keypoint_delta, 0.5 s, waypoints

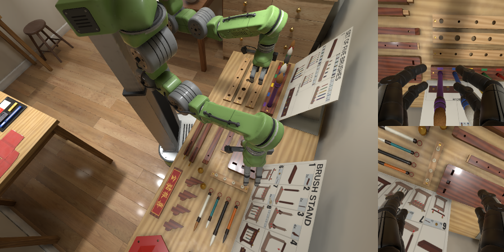R 118 688 211, 0 100 0, 7 0 100, 126, tips 18 -74 147, 18 74 147, -18 74 147, -18 -74 147. L 214 667 594, 1 100 0, 46 -1 89, 50, tips 18 33 146, 18 -33 146, -18 -32 147, -18 32 146. Base. Camera 866, -13 87 48, 99 15 0

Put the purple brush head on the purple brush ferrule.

R500500500501500500501501500i500500500m500500500r500500500 L478529512499500504495500496t500500500i500500500m500500500r500500500 B500500500
